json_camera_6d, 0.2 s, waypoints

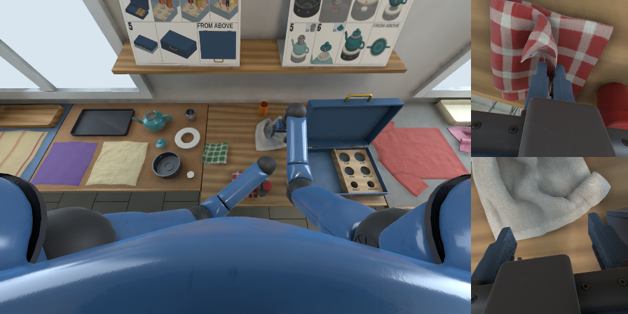R 241 -122 894, 0 26 97, 100 0 0, 90. L 67 127 849, -24 43 87, 97 15 19, 9. Base. Head 0 63. Camera 851, 0 -45 -89
{"right": {"position": [0.241, -0.122, 0.894], "rotation": [0.000, -0.966, 0.257, 1.000, 0.001, 0.003], "gripper": 0.090}, "left": {"position": [0.067, 0.127, 0.849], "rotation": [0.050, -0.892, 0.449, 0.970, 0.150, 0.190], "gripper": 0.009}, "base": [0.000, 0.000, 0.000], "head": [0.002, 1.099]}

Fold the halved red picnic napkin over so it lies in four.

{"right": {"position": [0.240, -0.121, 0.894], "rotation": [-0.015, -0.966, 0.258, 1.000, -0.014, 0.006], "gripper": 0.090}, "left": {"position": [0.071, 0.122, 0.840], "rotation": [0.054, -0.902, 0.429, 0.977, 0.136, 0.162], "gripper": 0.043}, "base": [0.000, 0.000, 0.000], "head": [0.002, 1.098]}
